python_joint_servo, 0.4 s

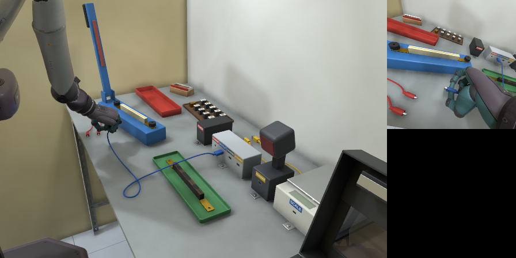R joints 47 60 29 135 -9 -38 -14, 407 -2 56, 4 31 -95, 99 -14 -1, 0, tips 18 36 106, 22 54 108, 7 44 63, -10 42 56, -22 42 51. Torso joints 770. Base. Camera 239 -1046 583, 39 80 -46, 90 -43 0
arm.servo_j([0.816, 1.041, 0.505, 2.352, -0.162, -0.671, -0.251])
arm.gripper.move(0.000)
arm.move_thumb(0.018, 0.036, 0.106)
arm.move_index(0.022, 0.054, 0.108)
arm.move_middle(0.007, 0.044, 0.063)
arm.move_ring(-0.010, 0.042, 0.056)
arm.move_little(-0.022, 0.042, 0.051)
torso.move(0.770)
base.move(0.000, 0.000, 0.000)

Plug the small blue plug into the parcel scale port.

arm.servo_j([0.785, 1.057, 0.491, 2.339, -0.126, -0.702, -0.257])
arm.move_thumb(0.019, 0.046, 0.101)
arm.move_index(0.021, 0.043, 0.101)
arm.move_middle(0.007, 0.045, 0.063)
arm.move_ring(-0.010, 0.044, 0.056)
arm.move_little(-0.021, 0.041, 0.052)
